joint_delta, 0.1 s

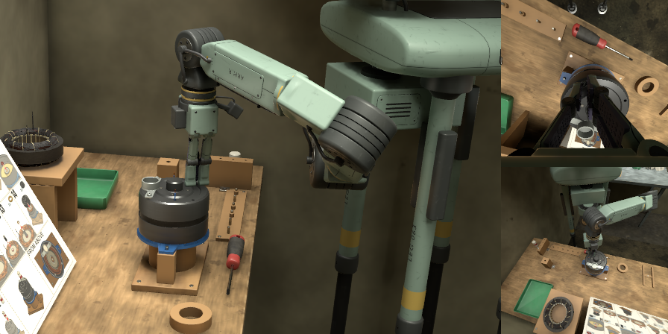R joints -71 114 57 130 50 97 112, 514 -24 180, 0 0 -100, -1 100 0, 8. Torso joints 598. Base. Camera 954 1372 768, -34 -87 -36, -94 34 6

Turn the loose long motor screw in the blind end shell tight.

R517478496500511519562492 B500500500
